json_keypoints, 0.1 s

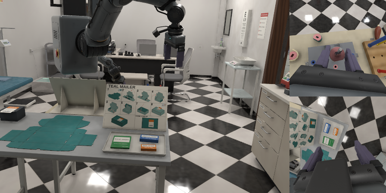R 374 -359 516, 12 19 -97, 2 -98 -19, 94. L 493 602 157, 52 48 -71, 67 -74 0, 42. Base. Camera -249 -1339 681, 43 86 -28, 90 -43 4
{"right": {"points": [359.3, -381.4, 633.3, 373.1, -302.6, 527.3, 375.3, -414.5, 505.6]}, "left": {"points": [430.7, 544.4, 242.3, 514.3, 578.4, 157.3, 472.1, 624.6, 157.3]}, "base": [0.0, 0.0, 0.000]}

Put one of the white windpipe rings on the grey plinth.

{"right": {"points": [359.4, -381.6, 633.4, 373.1, -302.8, 527.3, 375.3, -414.7, 505.7]}, "left": {"points": [430.5, 544.3, 197.1, 510.9, 582.1, 112.3, 475.4, 620.9, 112.2]}}
